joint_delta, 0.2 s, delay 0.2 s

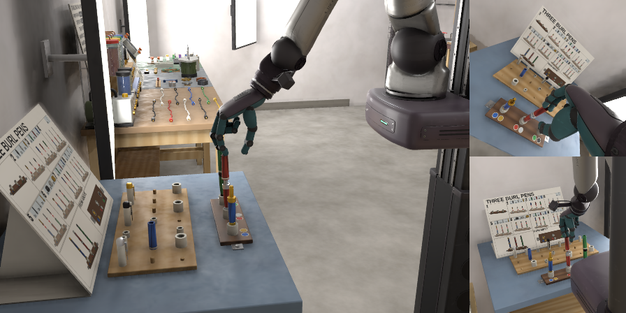R joints -35 30 -33 130 145 20 -136, 478 49 178, 5 -1 -100, 100 8 4, 28, tips 15 25 124, 24 68 125, 6 68 125, -10 40 66, -21 39 60. Torso joints 819. Base. Camera 542 1093 514, -6 -95 -32, -100 7 -1

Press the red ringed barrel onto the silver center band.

R478549475504513546511501t500500500i500501500m500500500l499500499 B500500500
